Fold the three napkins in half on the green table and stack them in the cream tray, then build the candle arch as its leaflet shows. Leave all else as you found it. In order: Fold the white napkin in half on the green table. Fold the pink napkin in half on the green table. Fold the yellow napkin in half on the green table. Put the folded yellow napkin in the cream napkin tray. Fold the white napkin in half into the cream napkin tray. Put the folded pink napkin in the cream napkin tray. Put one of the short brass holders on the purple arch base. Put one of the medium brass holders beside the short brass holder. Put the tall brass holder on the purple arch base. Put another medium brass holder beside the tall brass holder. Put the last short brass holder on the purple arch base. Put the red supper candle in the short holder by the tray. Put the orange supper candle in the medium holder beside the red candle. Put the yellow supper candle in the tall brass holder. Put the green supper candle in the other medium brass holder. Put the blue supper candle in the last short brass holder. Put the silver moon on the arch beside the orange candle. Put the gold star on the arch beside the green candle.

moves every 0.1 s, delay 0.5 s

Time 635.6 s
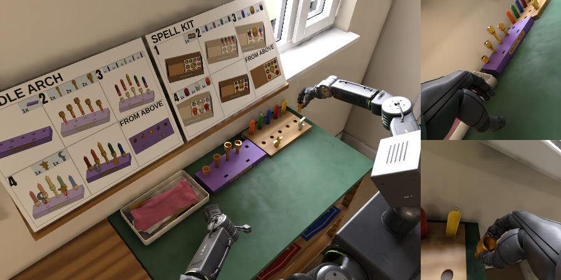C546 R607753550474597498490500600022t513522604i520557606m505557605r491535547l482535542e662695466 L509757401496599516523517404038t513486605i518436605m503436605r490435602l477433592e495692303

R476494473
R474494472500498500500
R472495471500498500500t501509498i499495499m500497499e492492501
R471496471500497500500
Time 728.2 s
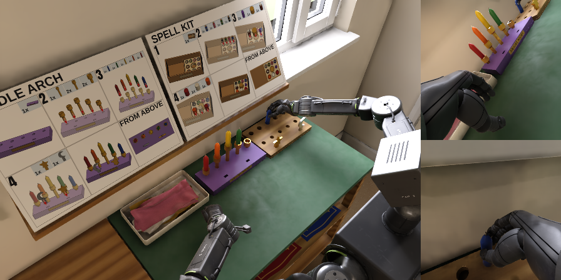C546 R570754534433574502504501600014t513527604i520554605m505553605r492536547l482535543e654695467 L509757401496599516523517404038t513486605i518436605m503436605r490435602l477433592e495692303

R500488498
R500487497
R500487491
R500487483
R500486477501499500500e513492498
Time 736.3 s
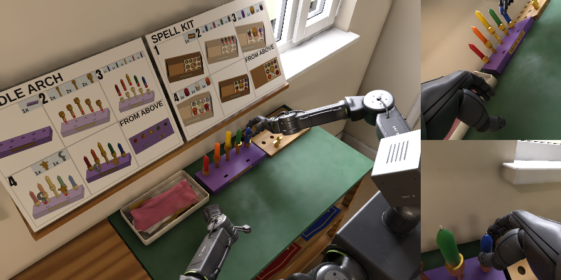C546 R543744495439579496492499600027t513520604i520559605m506560605r491535552l482533547e644688467 L509757401496599516523517404038t513486605i518436605m503436605r490435602l477433592e495692303

R502498500t500499500i500501500
R502497500l500499501
Rr500499501
R502498499
hold
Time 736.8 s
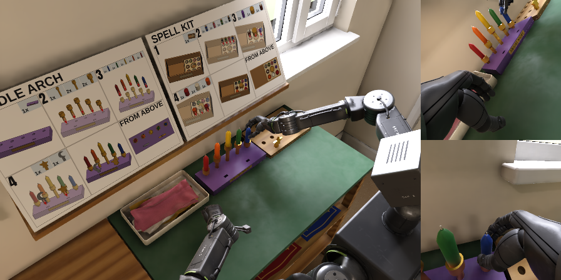C546 R543744495439579496492498600031t513517604i520561605m506562605r491535554l482534549e644688467 L509757401496599516523517404038t513486605i518436605m503436605r490435602l477433592e495692303

hold
hold
R505494500
R508490500
R511486500
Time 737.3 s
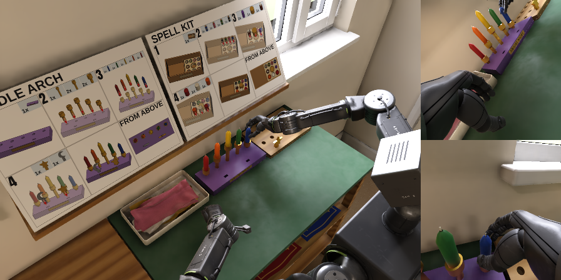C546 R543744495439579496492498600032t513517604i520562605m506562605r491534555l482533550e645688467 L509757401496599516523517404038t513486605i518436605m503436605r490435602l477433592e495692303

R512485500
R511486500
R511487501
R515491504500498501500
R521495507500496502500t500501500i500499500
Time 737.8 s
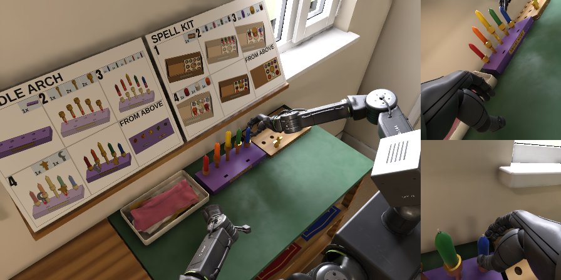C546 R545741495439579496492498600032t513517604i520562605m506562605r491534555l482533550e647687467 L509757401496599516523517404038t513486605i518436605m503436605r490435602l477433592e495692303

R526498510499494502500m500499500e527500498
R528499512499494503500e528500497
R529500513499493503500
R530500513499493503500i500499500
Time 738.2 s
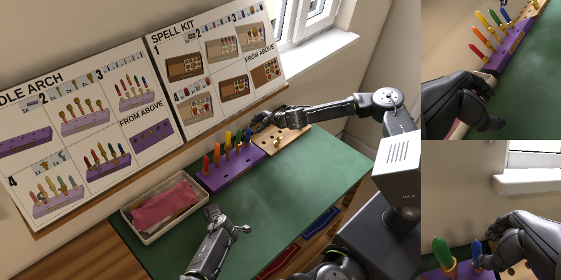C546 R548737496439579496492498600032t513517604i520562605m506562605r491534555l482533550e650686467 L509757401496599516523517404038t513486605i518436605m503436605r490435602l477433592e495692303

R531500514499493503500
R532500515499492503500
R534501516499492503500t500505500i500498500m500498500l501500499
R535502517498491503500t500501500i500499500m500499500l501500500e524504493
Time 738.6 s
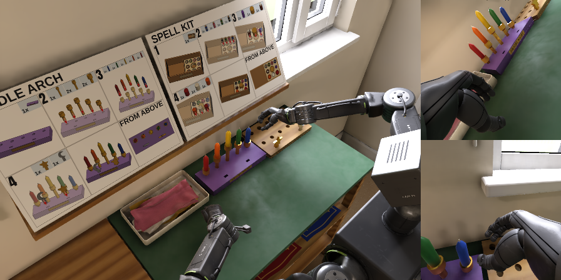C546 R556737499437577492486499599031t513518604i520561605m506561605r491534555l482533550e659686466 L509757401496599516523517404038t513486605i518436605m503436605r490435602l477433592e495692303

R535502519499490503500t500504500i500498500m500498500e523509493
R536502520499490503500t500499500i499500500m500499500e521511493
R536501520499490503500i500501500e520515493
R537501520499490503500t500499500i500500499
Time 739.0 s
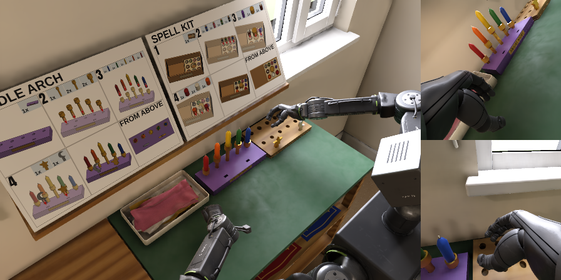C546 R566737504435575485477499597030t513518604i520560605m506561605r491534555l482533550e669686464 L509757401496599516523517404038t513486605i518436605m503436605r490435602l477433592e495692303

R537501520499489503500i500499500
R537502519499489503500i500501500
R535502519500489503500t500505499i500499500m500498499
R534502518500489503500t500501500i500499500m500499500
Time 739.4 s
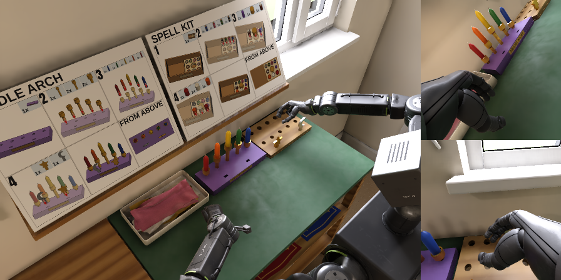C546 R578738510435572477467500594026t513520604i520559605m506559605r491534555l482532550e677689462 L509757401496599516523517404038t513486605i518436605m503436605r490435602l477433592e495692303

R532503518499490503500t500504500i500498500m500498500
R531506518499490503500t500499501m500499501
R528508518499491503500t500502500i500499500m500499500
R526510517499491503500t500499500i500501500
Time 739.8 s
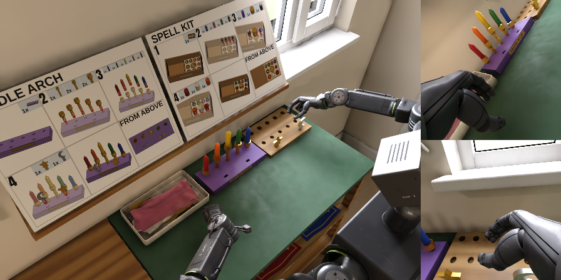C546 R592739518436570467454501589025t513521604i520559605m506559605r491534555l482532550e683696459 L509757401496599516523517404038t513486605i518436605m503436605r490435602l477433592e495692303

R522511515498491502500i500499500
R519513513498492502500e470519510
R514517509499493502500i500499500e470520508
R510519505e476520506
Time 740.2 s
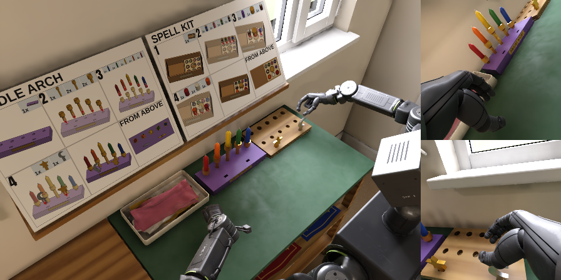C546 R602740523438568460446500584022t513522605i520557605m506557605r491534555l482532550e682699460 L509757401496599516523517404038t513486605i518436605m503436605r490435602l477433592e495692303

R506515502500498500500
hold
hold
hold
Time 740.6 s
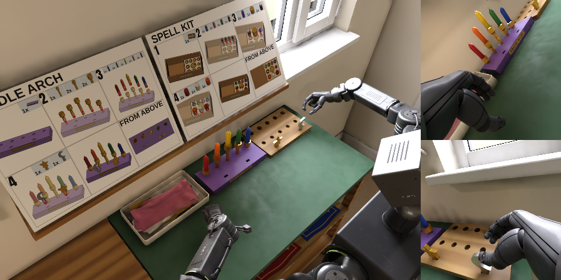C546 R609745529441565452437500577022t513522604i520556605m505557605r491534555l482532550e673706463 L509757401496599516523517404038t513486605i518436605m503436605r490435602l477433592e495692303

hold
hold
hold
hold
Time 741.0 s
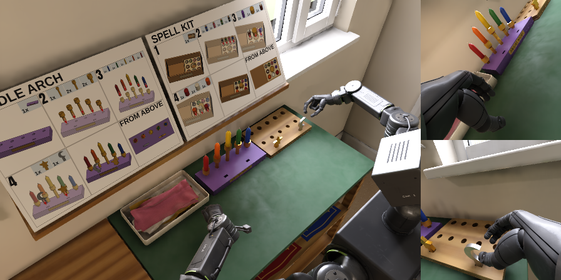C546 R611749530442564451435500576022t513522604i520556605m505557605r491534555l482532550e669709464 L509757401496599516523517404038t513486605i518436605m503436605r490435602l477433592e495692303

R499499498
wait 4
R499500497
R498502496
R497503495
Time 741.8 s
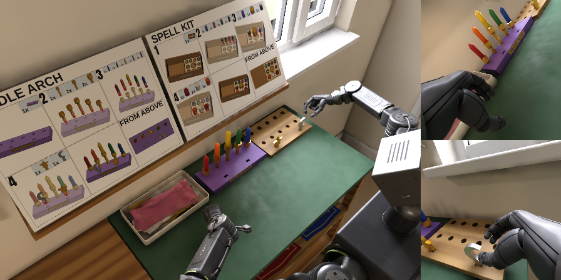C546 R611749530442565451435500576022t513522604i520556605m505557605r491534555l482532550e669709464 L509757401496599516523517404038t513486605i518436605m503436605r490435602l477433592e495692303

R496503495500499500500
R496503495
R496504495e499507499
R496504495
R496504495
R496503495t500501500
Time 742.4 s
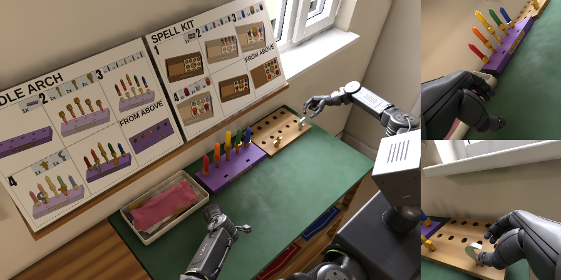C546 R610750529442565451435500576022t513522604i520556605m505557605r491534555l482532550e670709463 L509757401496599516523517404038t513486605i518436605m503436605r490435602l477433592e495692303

R496504495
R496504495
R496504495
R496504495e500507498
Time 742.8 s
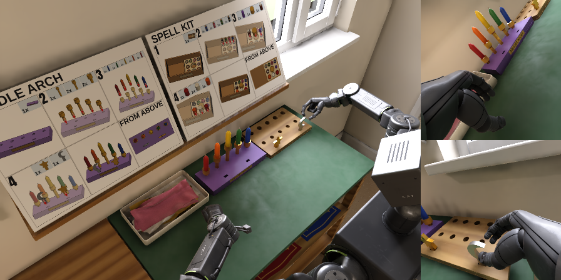C546 R609752528442565450435500576022t513522604i520556605m505557605r491534555l482532550e671710463 L509757401496599516523517404038t513486605i518436605m503436605r490435602l477433592e495692303

R496504495
R496504495
R496504495
R496504495
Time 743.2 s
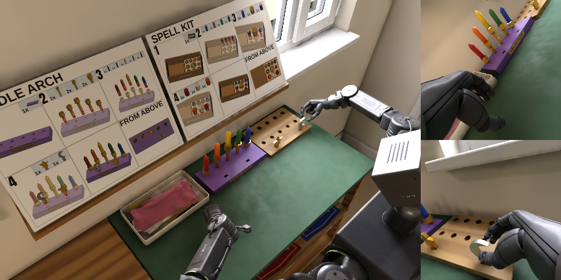C546 R607753526442565450435500576021t513523604i520556605m505557605r491534555l482532550e672711462 L509757401496599516523517404038t513486605i518436605m503436605r490435602l477433592e495692303

R496504495
R496504495
R496503495
R496503495
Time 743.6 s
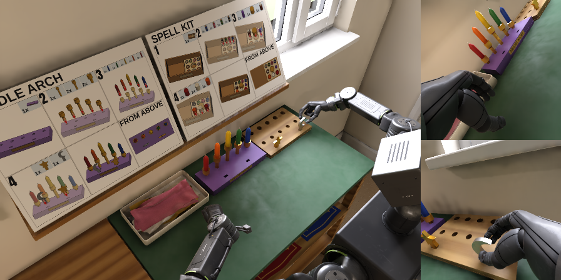C546 R606755525442565450435500576021t513523604i520556605m505557605r491534555l482532550e672713462 L509757401496599516523517404038t513486605i518436605m503436605r490435602l477433592e495692303

R496503495
R497504495
R497504495
hold
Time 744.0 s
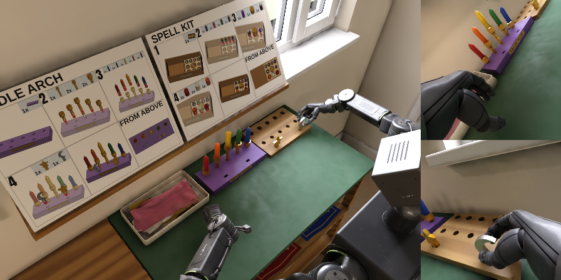C546 R604756524442565450435500576021t513523604i520556605m505557605r491534555l482532550e672714462 L509757401496599516523517404038t513486605i518436605m503436605r490435602l477433592e495692303

hold
hold
R500499499
hold
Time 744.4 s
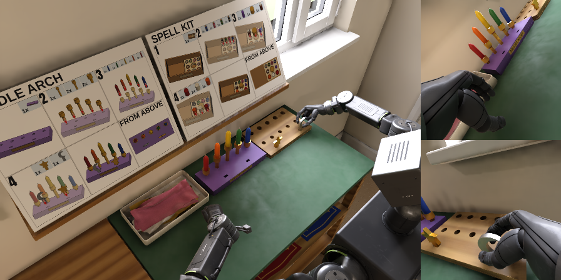C546 R603758523442565450435500576021t513523604i520556605m505557605r491534555l482532550e673715461 L509757401496599516523517404038t513486605i518436605m503436605r490435602l477433592e495692303

hold
Rt500501500
R500499499t500506499i500498500m500498500r500500499l500500499
Rt500501500i501500500m499500500r501500500l500501500
Rt500506498i500497499m500497499r500500499l500500499
Rt500500501i500498500m500498500r500500501l500500501
R500499499t499500500i499500500m501500500
Rt500505499i499498500m500498500r500500499l500500499
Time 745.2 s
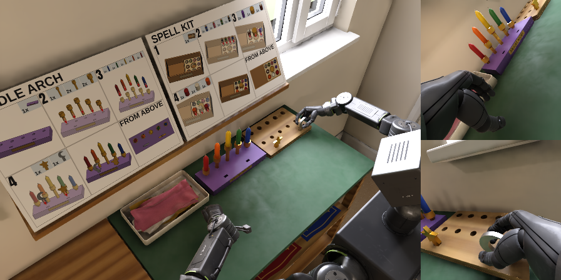C546 R602759522442565450435500576021t513523604i520556605m505557605r491534555l482532550e673715461 L509757401496599516523517404038t513486605i518436605m503436605r490435602l477433592e495692303

Rt500499500i500501500m500501500r500501500l501500500
Rt500503500i500499500m500498500r500500499l500500499
Rt500498501m500499501r500500501l500500501
Ri500501500m500500501
Rt501505498i500497499m500497499r500500499l500500499
R500499499t500500501i500497501m500498500r500500501l501500500
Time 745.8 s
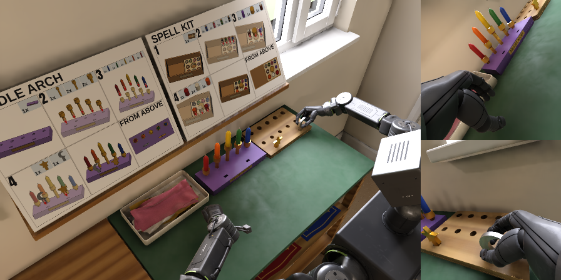C546 R602759522442565450435500576013t513528604i519554605m506554605r492534555l482533550e673715461 L509757401496599516523517404038t513486605i518436605m503436605r490435602l477433592e495692303

Rt500503499i500499500m500497499r500500499
Rt500508497i500497499m499496498r500500498l500501498
Rt500498500i500499500m500500501r500500501l499500500
Ri500501501m500501501r500500501l500500501
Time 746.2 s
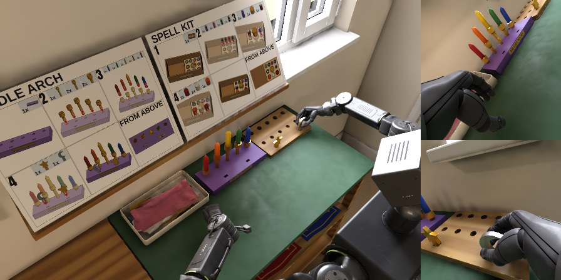C546 R602759522442565450435500576011t513529604i519553605m506553605r492534555l482533550e673715461 L509757401496599516523517404038t513486605i518436605m503436605r490435602l477433592e495692303

Rt500502500i500499500m500498500l500500501
Rt501510497i499495498m500495497r500500497l501500498
Rt501514496i499494498m500493497
Rt501511496
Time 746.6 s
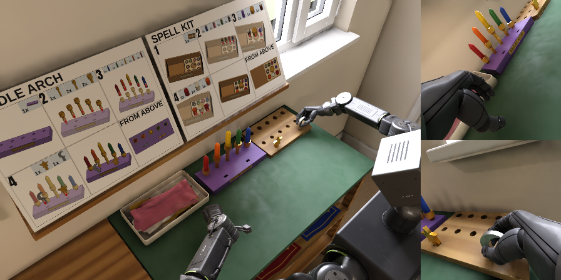C546 R602759522442565450435500576005t513533603i520551605m505550604r492534554l482533549e673715461 L509757401496599516523517404038t513486605i518436605m503436605r490435602l477433592e495692303

Ri500495498r500500498l501500498
Rt501510496i499494498m499494497r500500498
Rr500500498l500500498
Ri499494498r500500498l500500498
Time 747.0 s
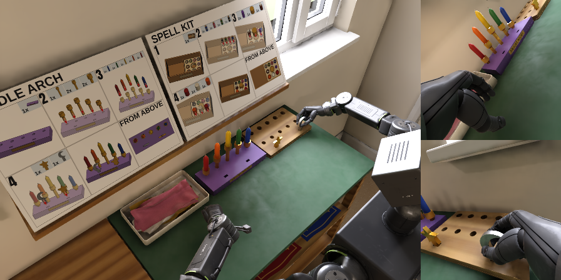C546 R602759522442565450435500576004t513532603i519550605m505549604r492534554l482533549e673715461 L509757401496599516523517404038t513486605i518436605m503436605r490435602l477433592e495692303

hold
Rm500494498r500500498l500501498
hold
hold
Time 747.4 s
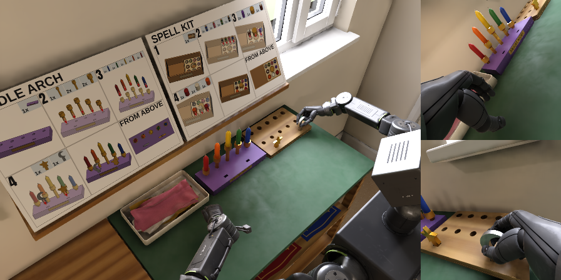C546 R602759522442565450435500576003t513533603i519550605m505549604r492534551l483533546e673715461 L509757401496599516523517404038t513486605i518436605m503436605r490435602l477433592e495692303

Rt501511496r500501499l500501499
hold
hold
R500495499
R500491499r499501499
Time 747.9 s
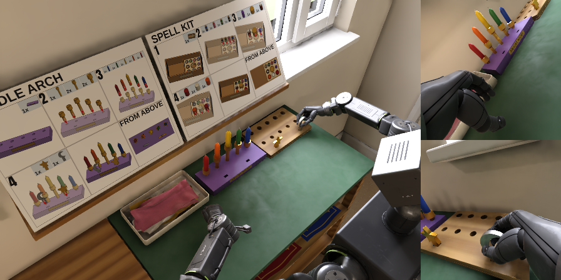C546 R602759522442565450435500576003t513533603i519550605m505549605r492533548l482534544e673715461 L509757401496599516523517404038t513486605i518436605m503436605r490435602l477433592e495692303

R500488499
R501487498
R501487498
R500486498
R497483494
R493480489
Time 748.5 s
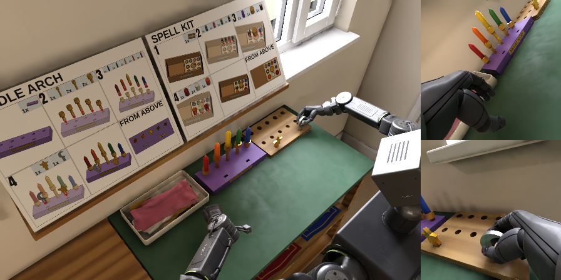C546 R602758522442564450435500576003t513533603i519550605m505549605r492535548l482535543e673714461 L509757401496599516523517404038t513486605i518436605m503436605r490435602l477433592e495692303

R491477485500500501500
R490476483
R488477482
R486480481
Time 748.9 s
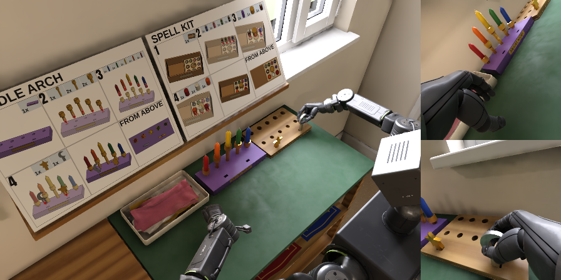C546 R602754522442565450435500576003t513533603i519549605m505549605r491535547l482535543e675713461 L509757401496599516523517404038t513486605i518436605m503436605r490435602l477433592e495692303

R483483479
R481486477
R479488475
R478489474
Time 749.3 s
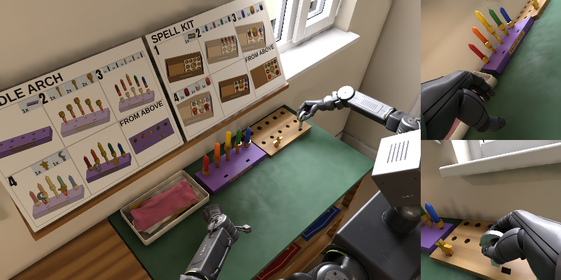C546 R600747518442564450435500576003t513533603i519549605m505549605r491535547l482535543e679710460 L509757401496599516523517404038t513486605i518436605m503436605r490435602l477433592e495692303

R477489474
R476488473
R475489472e498493502
R474491471
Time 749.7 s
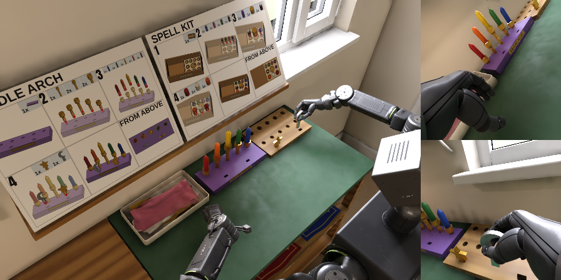C546 R593741511442564450435500576003t513533603i519549605m505549605r491535547l482535543e683707459 L509757401496599516523517404038t513486605i518436605m503436605r490435602l477433592e495692303

R472494471
R471498471
R469500471
R469502470
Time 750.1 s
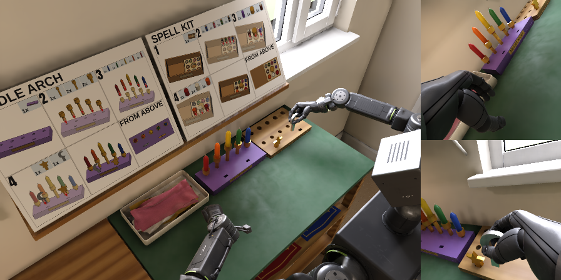C546 R586738504442564450435500576003t513533603i519549605m505549605r491535547l482535543e683706459 L509757401496599516523517404038t513486605i518436605m503436605r490435602l477433592e495692303

R468503470
R468504470
R468503470
R468503470i500495499m499494497r500501500e479496508
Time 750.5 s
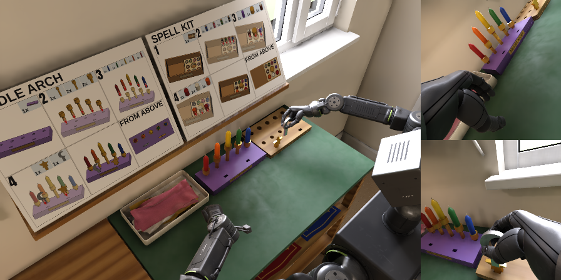C546 R577736494442564450435500576003t513533603i519549605m505549605r491535547l482535543e682704460 L509757401496599516523517404038t513486605i518436605m503436605r490435602l477433592e495692303

R468505471
R468507473
R468508474
R469508475
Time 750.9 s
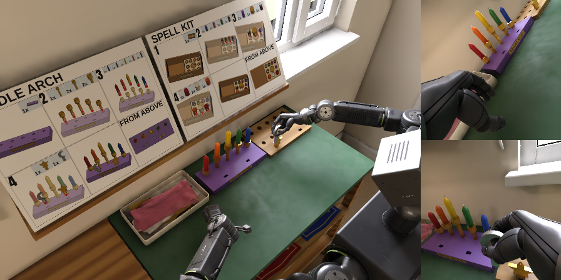C546 R566737485442564450435500576003t513533603i519549605m505549605r491535547l482535543e677704462 L509757401496599516523517404038t513486605i518436605m503436605r490435602l477433592e495692303

R470508476
R471508477500500500500
R472508477
R472508478
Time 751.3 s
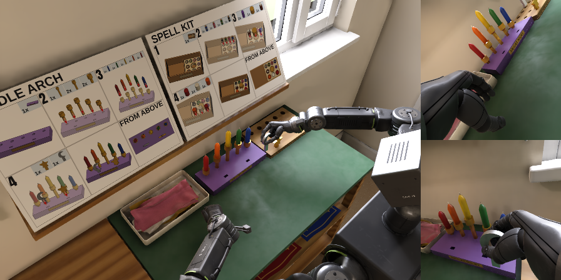C546 R555739476442564450435500576003t513533603i520550605m505549605r491536547l482535543e670704464 L509757401496599516523517404038t513486605i518436605m503436605r490435602l477433592e495692303

R473507479
R473507480e472511499
R474507482e472511498
R474507484e472508498
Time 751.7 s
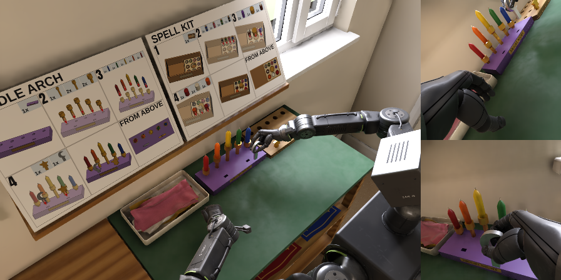C546 R544742467442564450435500576003t513533603i520550605m505549605r491536547l482535543e658707466 L509757401496599516523517404038t513486605i518436605m503436605r490435602l477433592e495692303

R474506486e472508497
R474506488e472508496
R474505489
R476505491
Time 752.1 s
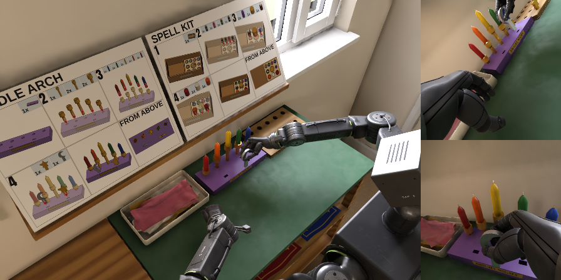C546 R534745460442564450434500576003t513533603i520550605m505549605r491536547l482535543e649711466 L509757401496599516523517404038t513486605i518436605m503436605r490435602l477433592e495692303

R483503493
hold
hold
R501500499
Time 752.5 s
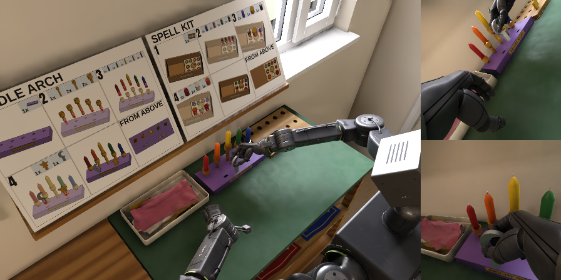C546 R526747456442564450434500575003t513533603i520550605m505549605r491536547l482535543e642713465 L509757401496599516523517404038t513486605i518436605m503436605r490435602l477433592e495692303

hold
Ri498494498
hold
hold
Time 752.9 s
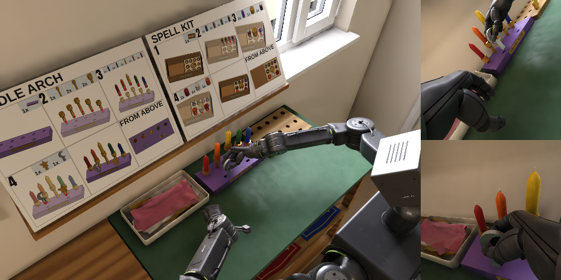C546 R519749453442564450435500576003t513533603i520550605m505549605r491536547l482535543e635715464 L509757401496599516523517404038t513486605i518436605m503436605r490435602l477433592e495692303

R502499500
hold
hold
hold
R501501500501501501500
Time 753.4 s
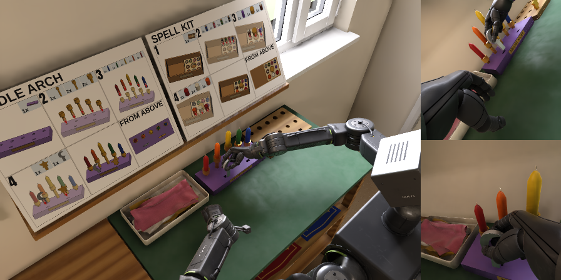C546 R519749453442564450435500576003t513533603i519550605m505549605r491536547l482535543e635716464 L509757401496599516523517404038t513486605i518436605m503436605r490435602l477433592e495692303

R500503501503501503500
R499504502504501504500
R499503502504501504500
R499504501504502504500
R499503501504502504500
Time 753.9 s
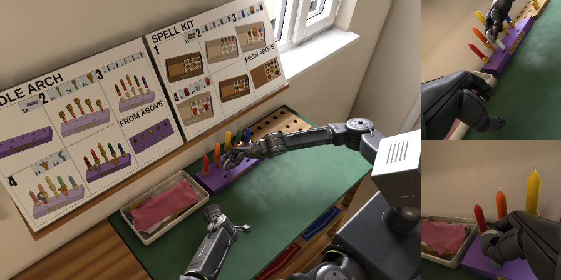C546 R519749453442564450435500576003t513533603i519550605m505549605r491536547l482535543e635716464 L509757401496599516523517404038t513486605i518436605m503436605r490435602l477433592e495692303

hold
R500501500
hold
hold
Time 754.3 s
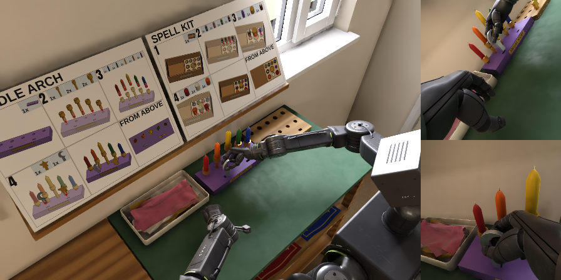C546 R519750454439564453436495576003t513533603i519550605m505549605r491536547l482535543e636718463 L509757401496599516523517404038t513486605i518436605m503436605r490435602l477433592e495692303

R501499500501500500500
hold
hold
hold
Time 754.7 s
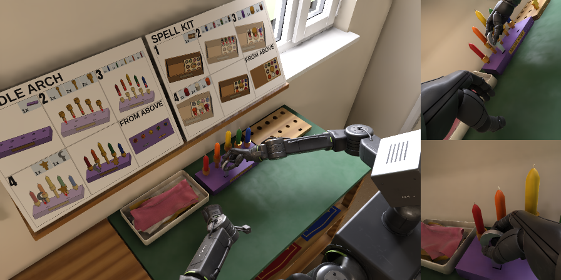C546 R518751455436563456437490577003t513533603i519550605m505549605r491536547l482535543e636722462 L509757401496599516523517404038t513486605i518436605m503436605r490435602l477433592e495692303

R501501500t500511496m500495498
R501503500
R501504499
R501504499
